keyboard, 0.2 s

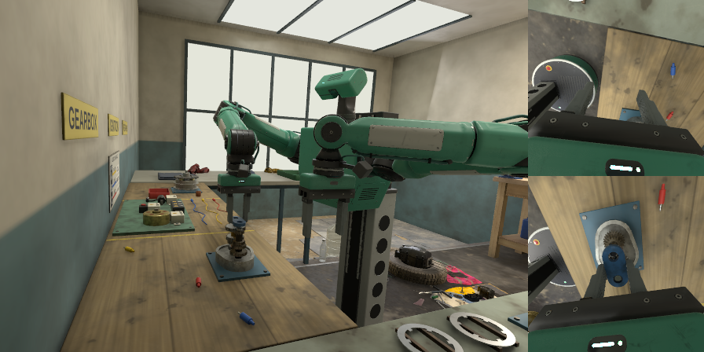R -62 223 811, 0 100 0, -94 0 -35, 33. L 139 189 625, 0 100 0, -94 0 -35, 71. Base. Camera 360, 1 12 99, 100 -5 0

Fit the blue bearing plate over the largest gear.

R> f9 w1 x33
